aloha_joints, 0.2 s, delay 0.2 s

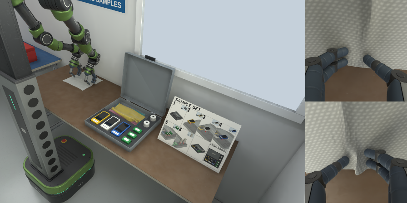R joints -29 37 13 19 -85 24, 450 24 16, 2 0 -100, 100 -4 2, 29, tips 0 -21 144, 12 23 146, -12 26 146. L joints -1 17 49 -1 -105 -1, 456 220 16, 1 0 -100, -100 3 -1, 27, tips 0 21 144, 12 -22 146, -12 -23 146. Torso joints 822. Base. Camera -581 -1204 982, 70 40 -59, 55 -83 9
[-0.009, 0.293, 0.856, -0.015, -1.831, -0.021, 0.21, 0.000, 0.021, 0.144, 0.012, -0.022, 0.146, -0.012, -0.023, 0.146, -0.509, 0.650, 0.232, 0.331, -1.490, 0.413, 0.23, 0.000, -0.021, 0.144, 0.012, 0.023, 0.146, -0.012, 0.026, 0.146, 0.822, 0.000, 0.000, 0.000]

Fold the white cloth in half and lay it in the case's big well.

[-0.009, 0.278, 0.875, -0.015, -1.826, -0.021, 0.00, 0.000, 0.005, 0.139, 0.012, -0.007, 0.141, -0.012, -0.006, 0.141, -0.512, 0.619, 0.286, 0.329, -1.507, 0.422, 0.00, 0.000, -0.004, 0.139, 0.012, 0.007, 0.142, -0.012, 0.009, 0.142, 0.823, 0.000, 0.000, 0.000]
